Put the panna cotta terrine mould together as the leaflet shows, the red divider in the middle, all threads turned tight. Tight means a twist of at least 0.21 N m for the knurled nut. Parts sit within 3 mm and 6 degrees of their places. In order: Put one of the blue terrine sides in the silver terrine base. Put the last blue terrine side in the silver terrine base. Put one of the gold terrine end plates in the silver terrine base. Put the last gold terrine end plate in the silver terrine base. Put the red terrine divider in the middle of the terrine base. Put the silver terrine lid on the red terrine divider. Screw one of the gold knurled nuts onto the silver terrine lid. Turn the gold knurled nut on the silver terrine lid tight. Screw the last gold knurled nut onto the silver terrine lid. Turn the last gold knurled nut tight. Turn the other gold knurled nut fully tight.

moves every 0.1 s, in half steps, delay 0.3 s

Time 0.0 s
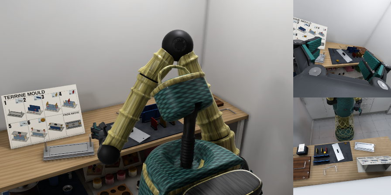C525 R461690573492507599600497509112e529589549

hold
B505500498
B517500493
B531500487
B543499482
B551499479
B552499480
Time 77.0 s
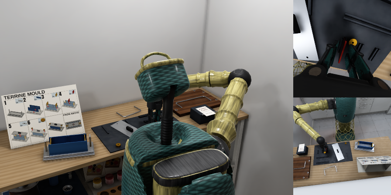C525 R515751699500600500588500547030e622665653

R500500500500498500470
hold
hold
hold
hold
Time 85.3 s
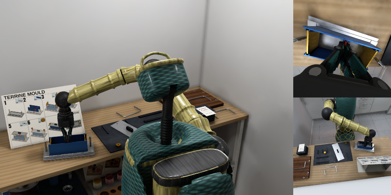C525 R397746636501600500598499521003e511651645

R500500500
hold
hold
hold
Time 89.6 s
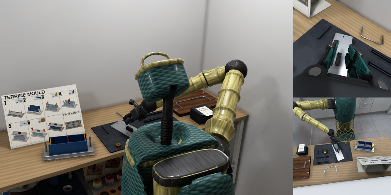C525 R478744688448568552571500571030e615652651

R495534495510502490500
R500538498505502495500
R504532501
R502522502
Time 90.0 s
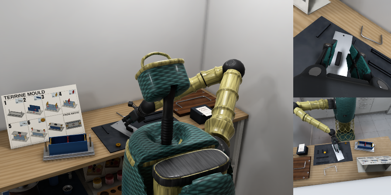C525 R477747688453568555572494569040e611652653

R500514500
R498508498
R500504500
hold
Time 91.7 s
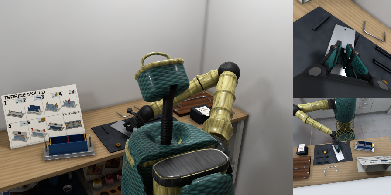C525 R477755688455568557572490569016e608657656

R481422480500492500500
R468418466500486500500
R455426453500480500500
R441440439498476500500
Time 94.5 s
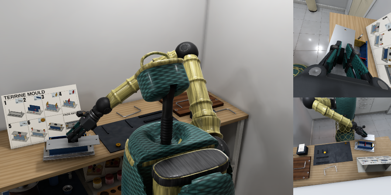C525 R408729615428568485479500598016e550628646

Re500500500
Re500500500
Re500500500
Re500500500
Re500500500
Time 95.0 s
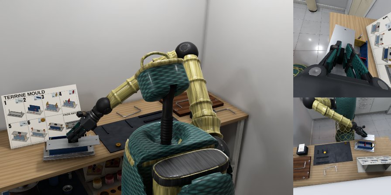C525 R409729615428568485479500598016e550628646

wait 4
R491500516
R479500535
R467502556500500500500
R460504568
R462502562
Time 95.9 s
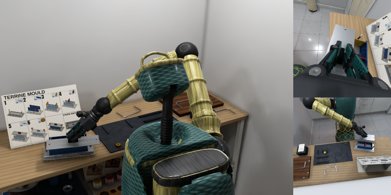C525 R408729616428568485479500598016e551630647

R470500550502502502500
R481498535
R488498519
R492498510
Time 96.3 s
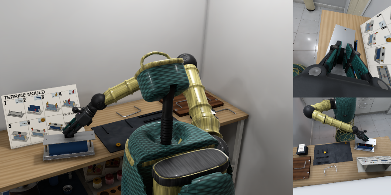C525 R400730630429569484479500598016e552649658

R495500505
hold
R500498500
hold
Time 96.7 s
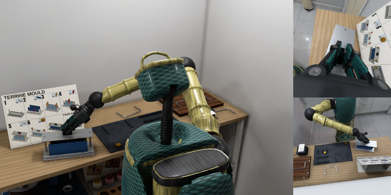C525 R397731635428568486480499598016e550652659

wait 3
R502500500
R502504500
R500508500
R500508498
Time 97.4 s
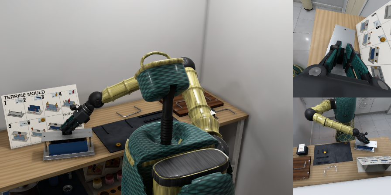C525 R397731636428568486480499598016e550653660

R500508498
R500506500
R500506500
R500508500
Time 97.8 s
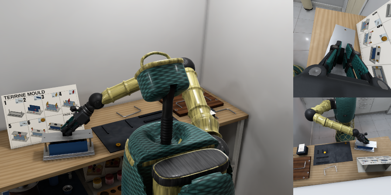C525 R397733636428568486480499598016e550653660

R500508500
R502508500e495496497
R502508500
R500508500
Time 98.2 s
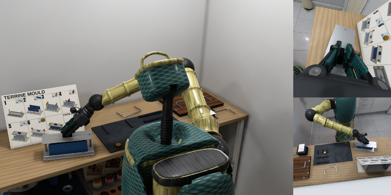C525 R396735636428568486480499598016e549654660

R500508500
R500506500
R500506500
hold
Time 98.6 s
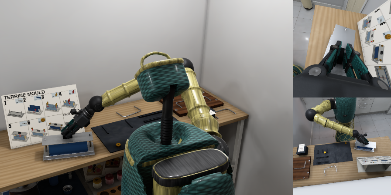C525 R397737636428568486480499598016e548653660

hold
R500500500
hold
hold
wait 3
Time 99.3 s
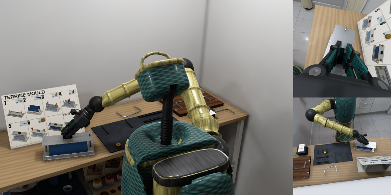C525 R397737636428568486480499598016e548654660

R500500498500500500520
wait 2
R500500500
R502492500
R504476501500498498500
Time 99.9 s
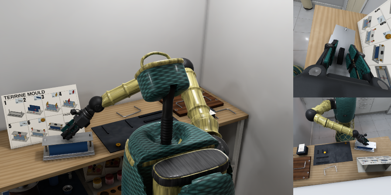C525 R397737636428568486480499598036e548654660

R517468502503494493500
R543478507505486485500
R561488509506478480500
R574496512507472476500
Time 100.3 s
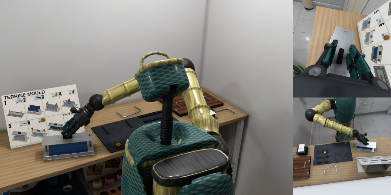C525 R397734636429569485479499598036e550654660

R579502513508470474500
R579506513510470473500
R581510513514470472500
R583510512514470472500
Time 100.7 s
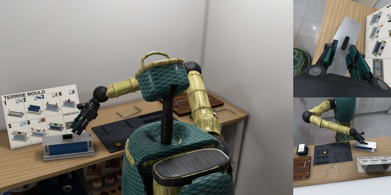C525 R412731638444580478462499593036e559659663

R583510512517470474500
R581510515517470476500e520472489
R581512515519470475500
R581518515521470475500
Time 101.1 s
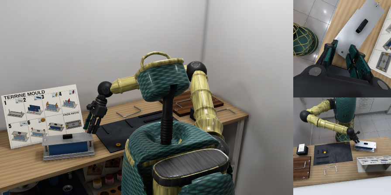C525 R430733641466591477442499582036e566659663

R581522515521470477500
R581528515522470479500
R573532515521474483500
R557540510517480486500
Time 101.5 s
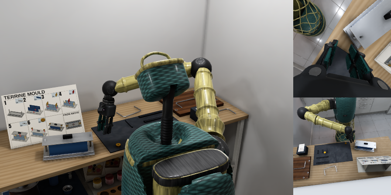C525 R448736645486598486425499566036e572653661

R536540506512486489500
R517534502
R506526501502498498500
R502518500
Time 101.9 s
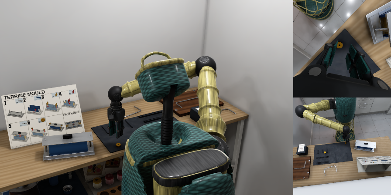C525 R462744647499600498415500552036e577651660

R500510500
hold
hold
R500500498
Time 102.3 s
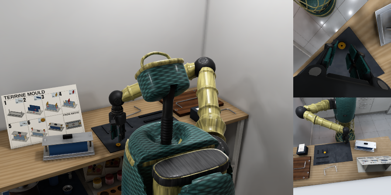C525 R464749648500600500414500550036e576652660

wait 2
R500514498500500500506
R502528498
R502536498
R502536498
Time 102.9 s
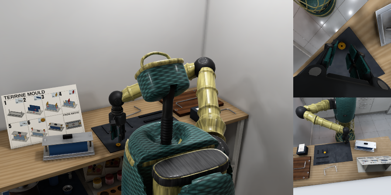C525 R464750648500600500414500550036e576652660

R500528498
R500520498
R500514498
R500508498
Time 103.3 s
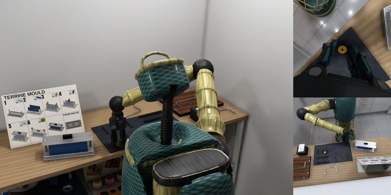C525 R464757647500600500414501550042e575655662

R500504500
hold
hold
hold
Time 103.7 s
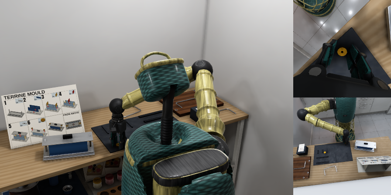C525 R464760647500600500414500550042e574657662

hold
R500500500500500500460
R500500500500500500460
R500500498500500500460
R500500498500500500470
hold
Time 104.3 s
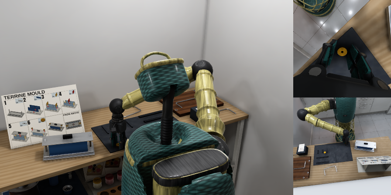C525 R464760647500600500414500550038e574657663

hold
R500490500
R500474500
R496454499500498500500
R491436498500496500500
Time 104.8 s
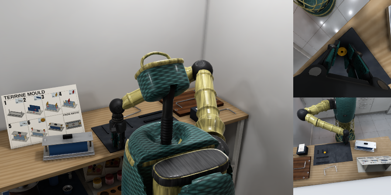C525 R464760647500600500414500550025e574657663

R481424496500490500500
R466418495502482500500
R447422491502474500500
R429434487500466500500
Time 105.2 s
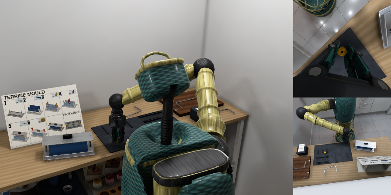C525 R463751647500600500413500549025e576653661

R417452488500458500500
R409468487500454500500
R402482485500452500500
R402490485500450500500
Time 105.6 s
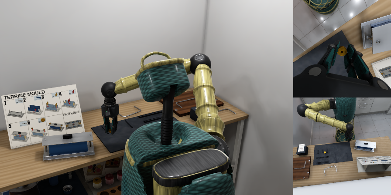C525 R452734645500600500405500531025e568647658

R402496485500450502500
R402498485500450502500
R402500485502450502500
R400502483502450502500
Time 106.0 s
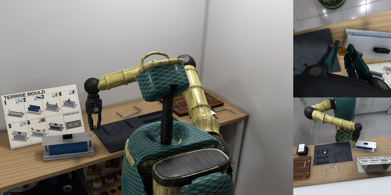C525 R432729642501600499400501494025e548649658

R402502483500450502500
R402500485500450502500
R402502485500450502500
R402502485502450502500
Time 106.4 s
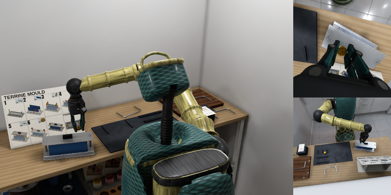C525 R410729639501600500410501457025e527655655

R402504485502450502500
R402506485501450504500
R411510487501454504500
R426512490502462502500
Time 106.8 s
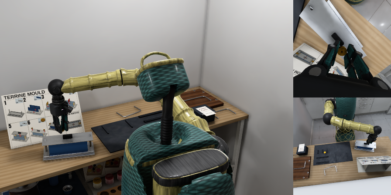C525 R388729635501600499433500426025e506663648

R445514492502472502500
R464516496502482502500
R482514500502490502500
R494512499
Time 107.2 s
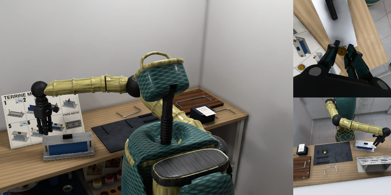C525 R368731632501600499462499407025e488670638

R498508500
R500504500
hold
hold
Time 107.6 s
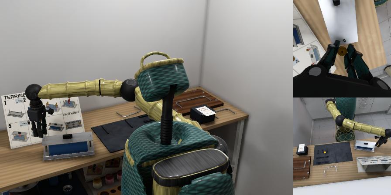C525 R363734631501600500471500404025e483673635

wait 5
R502500500
R507500496
R509500496
R510498498
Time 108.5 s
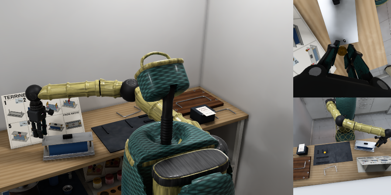C525 R363735631500600500471500404025e483674635

R511498495
R511500495
R509500496
R509500496
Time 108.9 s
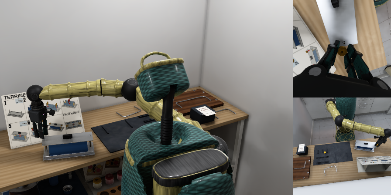C525 R365735631500600500471500404025e485673636

R509498496
R512498497
R509502496
R503506497
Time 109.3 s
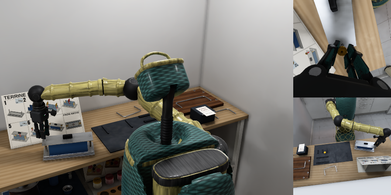C525 R367735630500600500471500404025e487672638

R500508500
R500510500
R500510500
R500508500
